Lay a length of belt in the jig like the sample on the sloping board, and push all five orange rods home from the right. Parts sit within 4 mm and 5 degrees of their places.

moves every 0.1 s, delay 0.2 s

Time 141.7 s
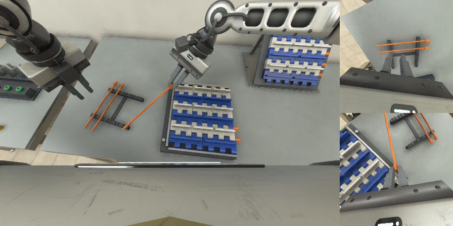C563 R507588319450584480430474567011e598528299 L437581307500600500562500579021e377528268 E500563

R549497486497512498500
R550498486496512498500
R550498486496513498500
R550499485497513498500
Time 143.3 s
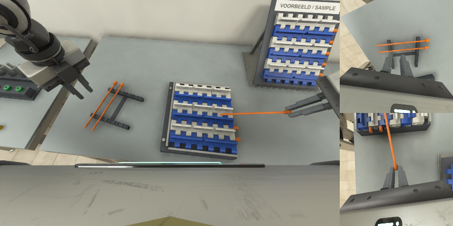C563 R595590294450586503500497600011e628528222 L437581307500600500562500579021e377528268 E500563

R525520493498507499500
R513520496499503500500
R504514499
R501506500
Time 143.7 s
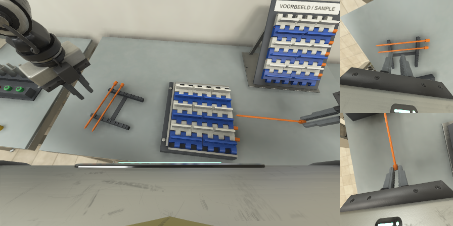C563 R607599291450587506511500599011e628528219 L437581307500600500562500579021e377528268 E500563

R500502500
hold
hold
hold
R498500501
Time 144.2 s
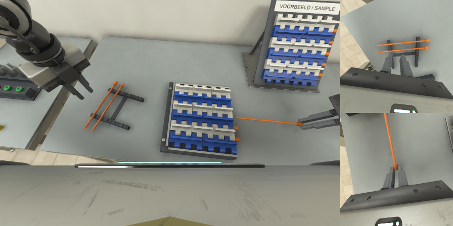C563 R607600291451587506511500599011e628528220 L437581307500600500562500579021e377528268 E500563

R496500502499500500500
R494500501
R493500501
R492500501
R490499501
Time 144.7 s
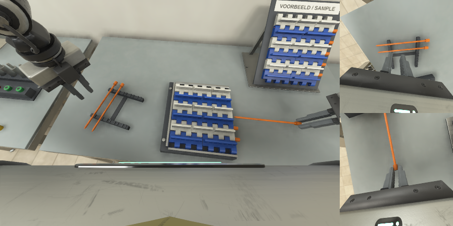C563 R605600291451587505511501599011e628528221 L437581307500600500562500579021e377528268 E500563

R488499502e500502501
R485500502e500502501
R481500502e500503502
R476500502
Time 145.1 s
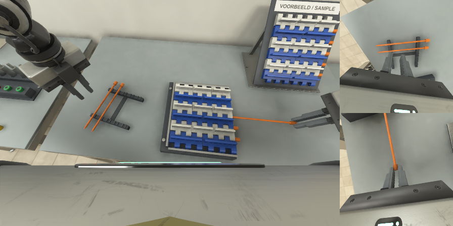C563 R600600292451587505511500599011e628528221 L437581307500600500562500579021e377528268 E500563

R469500503
R462500504
R458500505
R457500505
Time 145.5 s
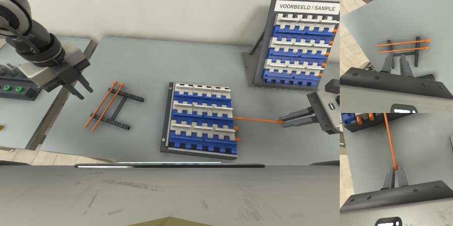C563 R588600293451587505511501599011e629528225 L437581307500600500562500579021e377528268 E500563

R458499505
R460499504
R464499504
R470499503
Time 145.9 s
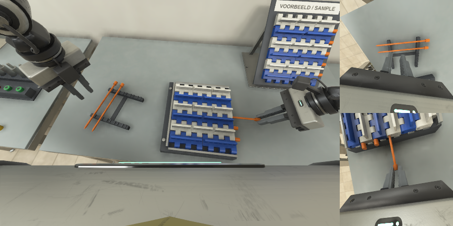C563 R569600295451587505510501599011e630528235 L437581307500600500562500579021e377528268 E500563

R477500503
R484500502501500500500
R490500501
R494500501
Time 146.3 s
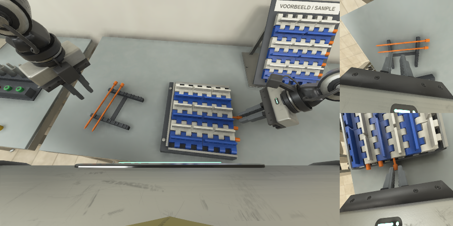C563 R557600296451587505511500599011e630528244 L437581307500600500562500579021e377528268 E500563

R497500501
R499500500
hold
hold
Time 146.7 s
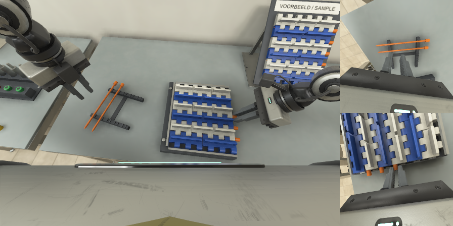C563 R555600297451587505511500599011e630528245 L437581307500600500562500579021e377528268 E500563

R500500500500500500510
hold
hold
hold
R500497500
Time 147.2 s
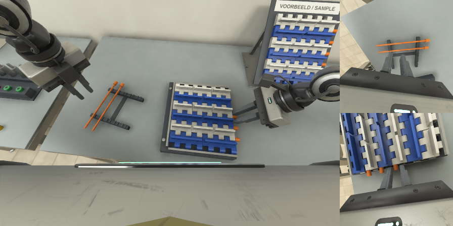C563 R555600297451587505511500599021e630528245 L437581307500600500562500579021e377528268 E500563

R500491500
R499485500500499500500
R496479501500498499500
R487477505501495499500
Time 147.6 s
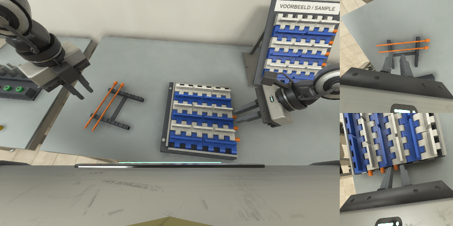C563 R554597297451587505510500600021e630528244 L437581307500600500562500579021e377528268 E500563

R474481510503490499500
R464486514504485498500e490492550 Le500500501
R460490516505483498500
R459493517505483499500
